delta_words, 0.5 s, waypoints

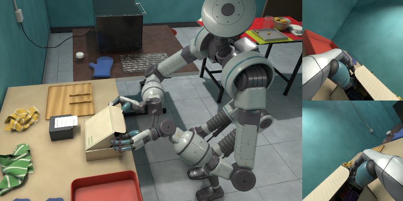R -176 941 1076, -77 28 -57, -63 -19 76, 4, tips 22 43 153, 30 69 156, 6 68 153. L -118 936 869, -95 29 15, 21 18 96, 17, tips 21 -38 154, 30 -77 156, 6 -72 153. Base. Camera 1047, 3 62 79, 100 -5 0

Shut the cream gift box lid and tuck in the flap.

R left 1 down 1 tipaway 0 close 4t501508498i499491497m500499500 L right 48 up 6 near 13 cw 4 tipright 4 open 18t501508499i500490499m500485501 B500500500
